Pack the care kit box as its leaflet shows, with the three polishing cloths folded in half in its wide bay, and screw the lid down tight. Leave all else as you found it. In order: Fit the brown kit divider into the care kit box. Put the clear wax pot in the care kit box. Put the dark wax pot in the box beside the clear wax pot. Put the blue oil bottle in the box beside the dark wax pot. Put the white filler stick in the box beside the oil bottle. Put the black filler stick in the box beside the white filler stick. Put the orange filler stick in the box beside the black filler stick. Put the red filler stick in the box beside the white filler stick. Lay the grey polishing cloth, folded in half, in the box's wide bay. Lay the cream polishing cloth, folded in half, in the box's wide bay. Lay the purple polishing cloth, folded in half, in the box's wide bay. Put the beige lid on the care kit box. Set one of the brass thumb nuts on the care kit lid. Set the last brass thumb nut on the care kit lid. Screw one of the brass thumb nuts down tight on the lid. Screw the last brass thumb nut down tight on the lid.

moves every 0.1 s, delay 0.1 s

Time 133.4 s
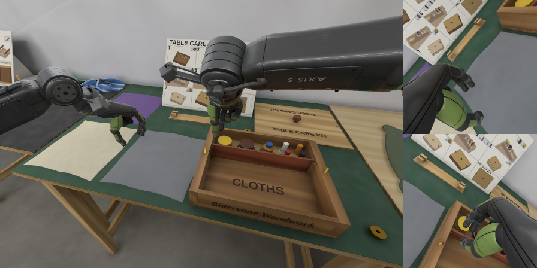C539 R508569341496600500524501597016t515532624i523563625m506562625r490540566l478539560e573511283 L445586352504600497443500418047t515484624i524422625m506422625r490460566l479460559e378551282

R476499500501486501500 L501506499
R476500500501486501500 L501506498
R476501499500486501500 L501505498
R477506499500486501500 L501505499
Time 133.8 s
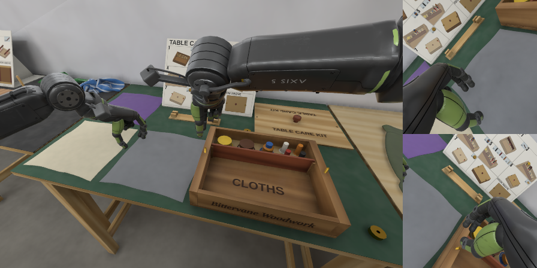C539 R497569341495600499503501600016t515532624i523563625m506562625r490540566l478539560e569513285 L445589352504600497443500418047t515484624i524422625m506422625r490460566l479460559e377551281

R479513500501488501500 L501505499
R483519500501492500500 L502506498
R489526499 L501505498
R495528499 L501504499
